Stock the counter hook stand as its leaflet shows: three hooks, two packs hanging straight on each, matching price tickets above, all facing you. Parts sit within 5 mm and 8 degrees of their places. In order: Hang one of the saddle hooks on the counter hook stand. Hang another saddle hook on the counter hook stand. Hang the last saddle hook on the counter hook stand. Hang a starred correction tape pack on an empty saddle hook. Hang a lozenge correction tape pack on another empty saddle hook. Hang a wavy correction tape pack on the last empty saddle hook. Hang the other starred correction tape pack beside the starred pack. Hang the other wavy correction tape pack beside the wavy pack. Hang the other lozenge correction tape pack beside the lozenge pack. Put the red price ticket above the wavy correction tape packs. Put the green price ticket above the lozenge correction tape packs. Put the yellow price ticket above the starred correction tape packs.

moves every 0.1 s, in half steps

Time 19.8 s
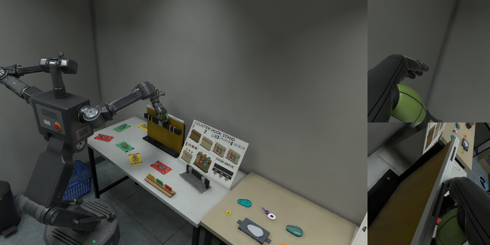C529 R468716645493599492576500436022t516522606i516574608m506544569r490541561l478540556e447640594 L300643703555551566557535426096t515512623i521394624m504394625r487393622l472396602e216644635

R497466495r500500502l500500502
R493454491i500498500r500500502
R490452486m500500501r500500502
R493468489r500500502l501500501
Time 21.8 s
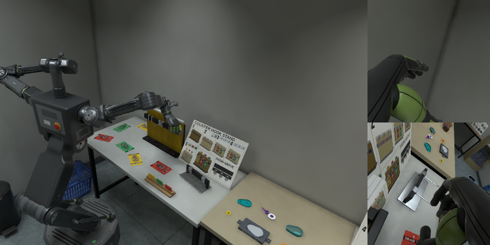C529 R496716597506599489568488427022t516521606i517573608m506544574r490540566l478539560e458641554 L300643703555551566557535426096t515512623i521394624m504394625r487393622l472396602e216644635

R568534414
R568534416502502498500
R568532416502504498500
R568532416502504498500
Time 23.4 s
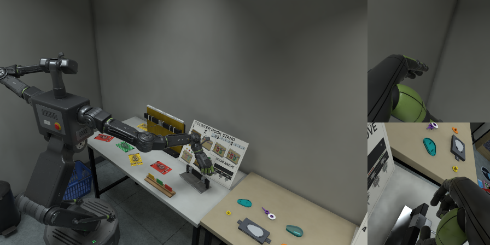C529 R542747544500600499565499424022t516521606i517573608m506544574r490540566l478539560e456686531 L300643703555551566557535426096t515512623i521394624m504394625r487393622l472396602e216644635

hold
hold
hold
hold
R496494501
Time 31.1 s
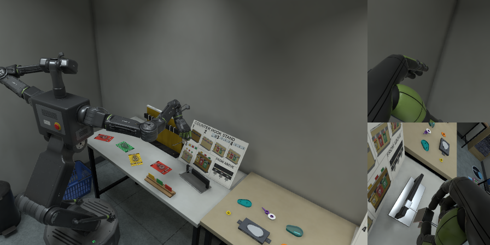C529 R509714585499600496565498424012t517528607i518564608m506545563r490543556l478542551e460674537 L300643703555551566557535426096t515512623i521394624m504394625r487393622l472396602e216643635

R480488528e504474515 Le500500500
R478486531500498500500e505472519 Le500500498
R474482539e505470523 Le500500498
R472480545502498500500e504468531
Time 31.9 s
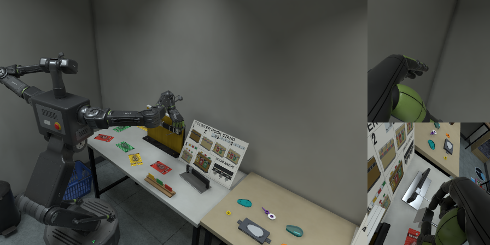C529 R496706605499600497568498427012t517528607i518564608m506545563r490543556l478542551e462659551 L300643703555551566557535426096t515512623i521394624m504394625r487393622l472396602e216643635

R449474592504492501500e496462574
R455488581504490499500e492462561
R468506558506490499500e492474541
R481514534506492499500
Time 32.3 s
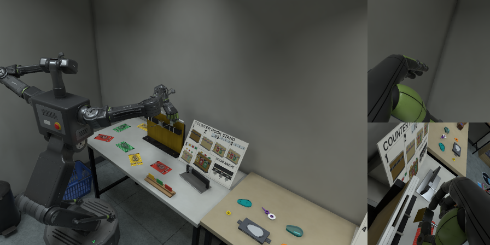C529 R487704623500600500573500431012t517528607i518564608m506545563r490543556l478542551e461652564 L300643704555551566557534426096t515512623i521394624m504394625r487393622l472396602e216643635

R492508513
R498500500502498500500
R500498498
hold
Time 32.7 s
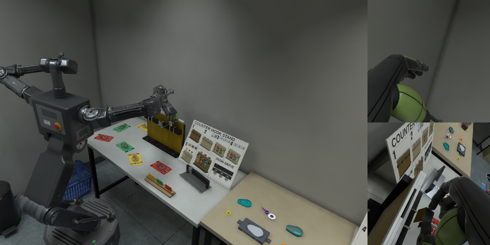C529 R486705625501600502574501433012t517528607i518564608m506545563r490543556l478542551e460652565 L300643703555551566557535426096t515512623i521394624m504394625r487393622l472396602e216643635

R500498500498498502500
R502502500495496503500
R506506503494494503500
R508506503494494503500
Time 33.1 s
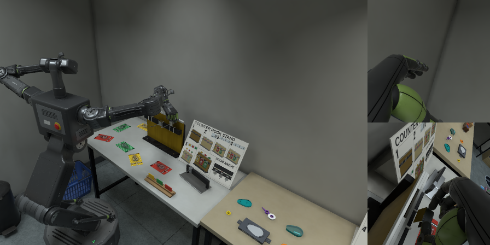C529 R487706626499600498576500435012t517528607i518564608m506545563r490543556l478542551e460652567 L300643703555551566557535426096t515512623i521394624m504394625r487393622l472396602e216643635

R506506503494496503500
R502508500
R500508500
R500508500
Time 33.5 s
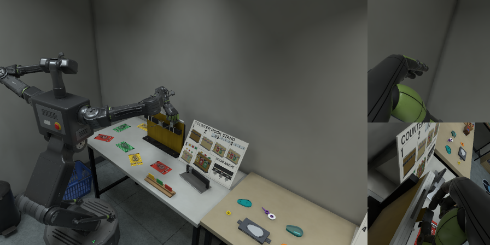C529 R488708626497600495577499436012t517528607i518564608m506545563r490543556l478542551e460652569 L300643703555551566557535426096t515512623i521394624m504394625r487393622l472396602e216643635

R502508500
R502508500
R500508500
R500508500
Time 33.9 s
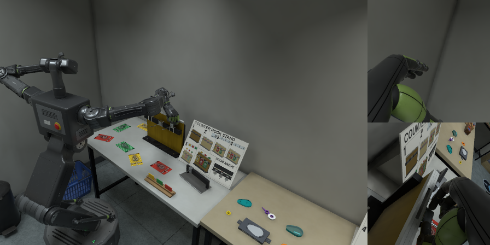C529 R488710627497600495577499436012t517528607i518564608m506545563r490543556l478542551e460653569 L300643703555551566557535426096t515512623i521394624m504394625r487393622l472396602e216643635

R500508500
R500508500
R500508500
R500508500
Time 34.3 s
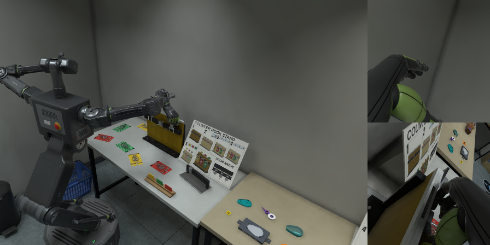C529 R489713627497600495577499436012t517528607i518564608m506545563r490543556l478542551e460654570 L300643703555551566557535426096t515512623i521394624m504394625r487393622l472396602e216643635

R500508500t500506496i501494498
R500508498
R498510498
R498510498
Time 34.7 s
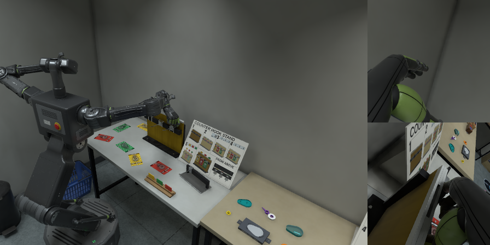C529 R489715627497600495577499436011t518529606i517565609m506545563r490543556l478542551e460655570 L300643703555551566557535426096t515512623i521394624m504394625r487393622l472396602e216643635

R500508498
R500508498
R498496498
R500496498
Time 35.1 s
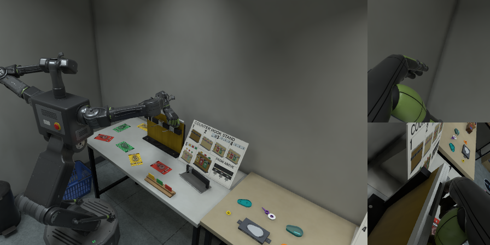C529 R489716627498600495577499436011t518529606i517566608m506545563r490543556l478542551e461656570 L300643703555551566557535426096t515512623i521394624m504394625r487393622l472396602e216643635

hold
hold
hold
hold
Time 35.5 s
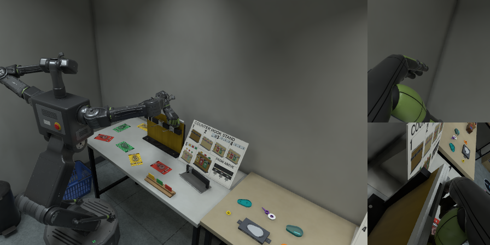C529 R489716627497600495577499436011t518529606i517566609m506545563r490543556l478542551e461656570 L300643703555551566557535426096t515512623i521394624m504394625r487393622l472396602e216643635

Rt500502499i501495498
Rt500501500i500499500
Rt500498500i500502500
Rt499496500i499504500
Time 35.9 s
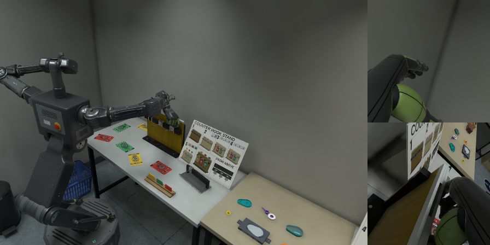C529 R489716627497600495577499436012t518529606i517566609m506545563r490543556l478542551e461656570 L300643703555551566557535426096t515512623i521394624m504394625r487393622l472396602e216643635

Rt499493500i499508499m500500502r500499501l500499501
Rt499495500m500499506r500499502
Rm500500506r500498506l500499504
Ri500500499m500500506r500499504l501499504
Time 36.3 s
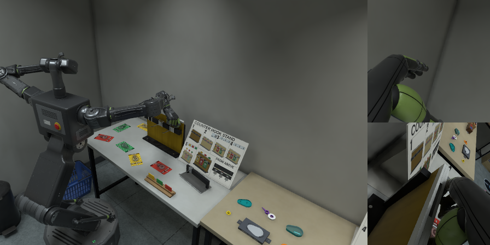C529 R489716627497600495577499436021t517522606i516573608m506544568r490542558l478541552e461656570 L300643703555551566557535426096t515512623i521394624m504394625r487393622l472396602e216643635

R498490498i500499500m500500506r500497504l501499506
R496474497r500499505
R495460495l500499504
R491452489i500499500l500500502
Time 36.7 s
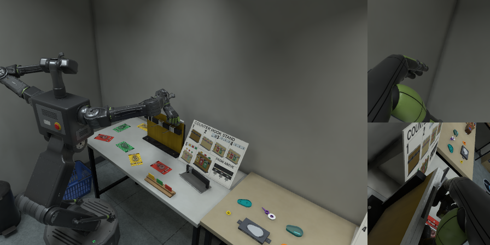C529 R489711627497600496577499436021t517522606i517572608m506544574r490540564l479539558e460654570 L300643703555551566557535426096t515512623i521394624m504394625r487393622l472396602e216643635

R490458486r500500502
R493476491r500500501
hold
hold
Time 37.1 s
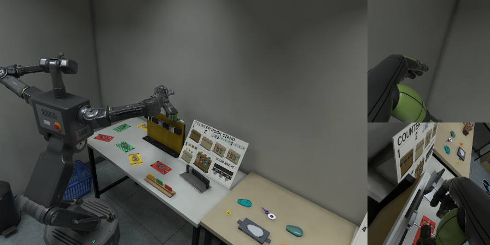C529 R487706625497600496577499436020t517522606i517572608m506544574r490540566l478539559e460653567 L300643703555551566557535426096t515512623i521394624m504394625r487393622l472396602e216643635

hold
hold
hold
R499500496
hold
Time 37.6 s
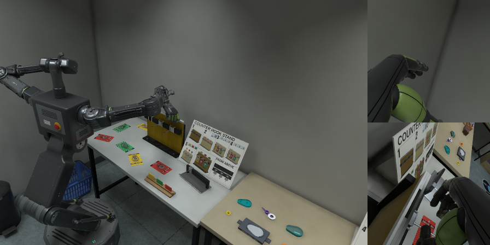C529 R487706625497600495577499436020t517522606i517572608m506544574r490540566l478539559e460653567 L300643703555551566557535426096t515512623i521394624m504394625r487393622l472396602e216643635

hold
hold
R502486482505502505500t500499501i500501500
R508478459509504507500
R524492431511506510500
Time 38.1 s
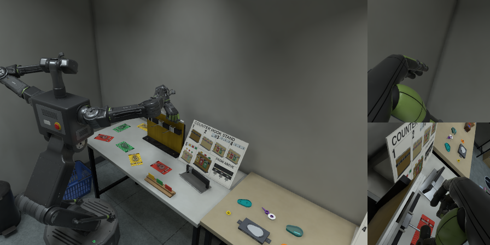C529 R488704621494600499576504435021t517522606i517572608m506544574r490540566l478539559e461653562 L300643704555551566557534426096t515512623i521394624m504394625r487393622l472396602e216643635

R541514409511508510500
R548530400509510507500
R546536399507510505500
R544538397505510505500
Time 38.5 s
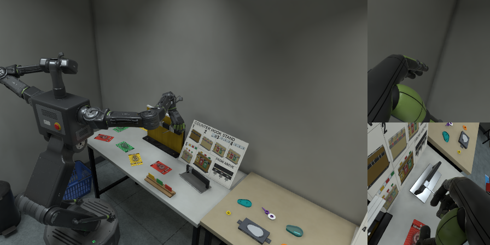C529 R498710600488599507571513431022t517521607i517572608m506544574r490540566l478539559e461661542 L300643703555551566557535426096t515512623i521394624m504394625r487393622l472396602e216643635

R540538399503510505500
R538538396502510502500
R539538394502512500500
R536536396500512500500
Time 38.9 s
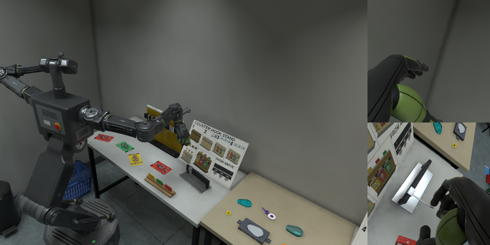C529 R507719577486599510565517426022t517521607i517572608m506544574r490540566l478539559e456670526 L300643703555551566557535426096t515512623i521394624m504394625r487393622l472396602e216643635

R535536394498512500500e471534448
R533534393498512500500e470538452
R530532395498512498500e473528458
R531530393496512497500e473520462
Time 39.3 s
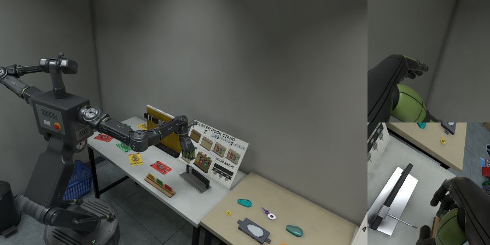C529 R515727553487599511558516420022t517521607i517572608m506544574r490540566l478539559e450676515 L300642703555551566557535426096t515512623i521394624m504394625r487393622l472396602e216643635

R529528391494514497500e476516468
R531526391495514495500e479516475
R531522393493514493500
R530520397491516491500
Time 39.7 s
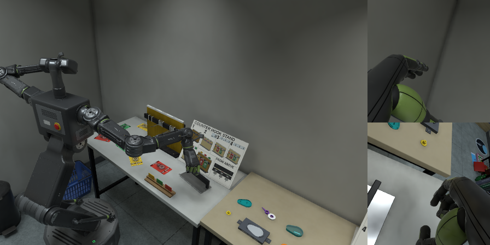C529 R522734528491599508549512414022t517521607i517572608m506544574r490540566l478539559e446680509 L300642703555551566557535426096t515512623i521394624m504394625r487393622l472396602e216643635

R529518403489516488500
R524512425487514488500
R518508446489510488500
R509502475493506493500
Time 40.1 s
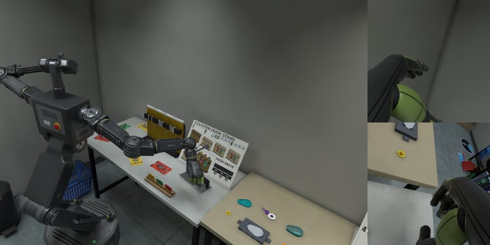C529 R528737510499600501541502409022t517521607i517572608m506544574r490540566l478539559e445680508 L300642703555551566557535426096t515512623i521394624m504394625r487393622l472396602e216643635

R503500494
hold
hold
hold
hold
